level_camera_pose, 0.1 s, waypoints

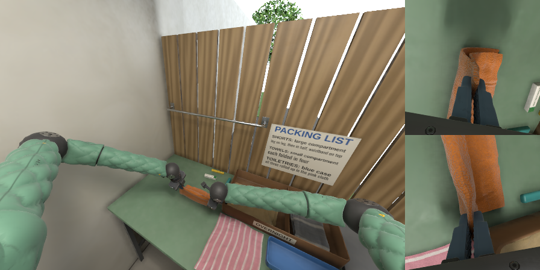R 63 720 533, -7 91 42, 45 -34 82, 6. L -138 719 643, 17 94 30, 45 -34 82, 5. Base. Camera 819, 0 46 89, 100 0 0
R516680383493591542545466582006 L466680411517594530545466582005 B500500500

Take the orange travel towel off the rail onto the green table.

R513684378490591540546468583004 L463684406516595526546469584000
